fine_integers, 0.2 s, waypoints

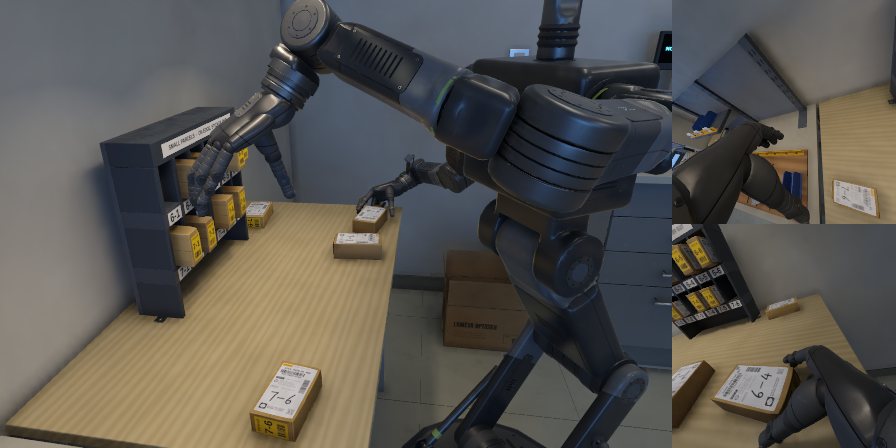R 49 -637 831, 55 61 -58, 74 -67 0, 96, tips 15 -12 123, 24 105 125, 7 106 125, -10 40 66, -22 39 59. L 565 93 1204, 0 0 -100, -100 0 0, 96, tips 15 12 123, 21 -106 124, 4 -106 125, -13 -107 122, -28 -104 102. Base. Camera 641 686 1412, -30 -87 -40, -94 33 -3
4858,-63710,83087,-22851,-10096,-11845,9600,1478,-1197,12307,2356,10486,12461,660,10604,12515,-979,4031,6617,-2160,3946,5927,56455,9317,120355,-22205,22207,23,9600,1509,1197,12310,2110,-10564,12424,398,-10617,12530,-1254,-10692,12153,-2813,-10436,10223,0,0,0

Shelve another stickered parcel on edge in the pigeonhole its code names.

4779,-63716,83192,-22904,-9890,-11833,5888,1492,580,12442,2335,8655,12541,654,8381,12514,-981,4035,6633,-2130,3937,5870,56416,9286,120376,-22216,22215,15,9600,1504,1196,12310,2112,-10564,12424,398,-10617,12530,-1257,-10692,12154,-2815,-10436,10223,-10,-74,-5
